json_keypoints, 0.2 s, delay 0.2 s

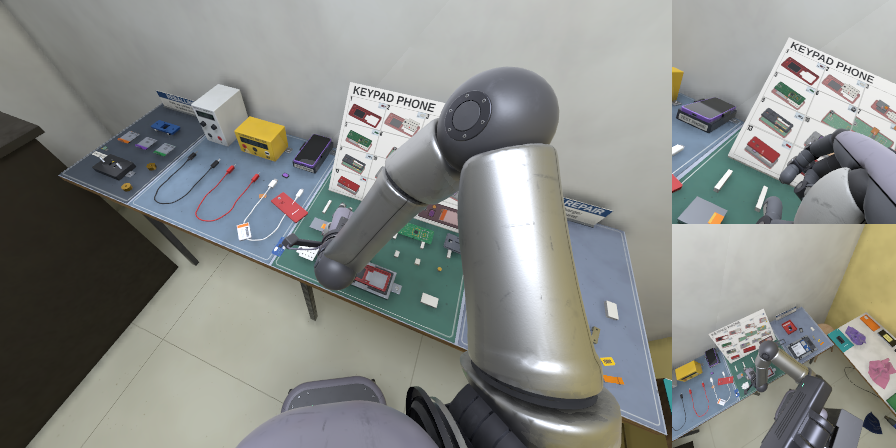R 481 -37 932, 53 22 -82, 75 -59 32, 8, tips 15 25 91, 15 54 91, 5 37 62, -8 34 56. Base. Camera 122 -11 1442, 57 -6 -82, -11 -99 0
{"arm": {"points": [417.5, -64.0, 1030.1, 470.2, -29.0, 927.2, 490.9, -45.3, 936.0], "thumb": [14.8, 24.8, 90.6], "index": [14.7, 53.6, 91.4], "middle": [5.4, 36.8, 62.0], "ring": [-8.2, 33.9, 55.5]}, "base": [0.0, 0.0, 0.000]}

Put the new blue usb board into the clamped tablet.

{"arm": {"points": [428.3, -41.3, 1027.8, 473.2, -9.9, 920.3, 492.7, -24.5, 927.2], "thumb": [14.8, 27.3, 90.1], "index": [15.2, 51.6, 90.9], "middle": [5.4, 37.1, 61.9], "ring": [-8.2, 34.0, 54.8]}}
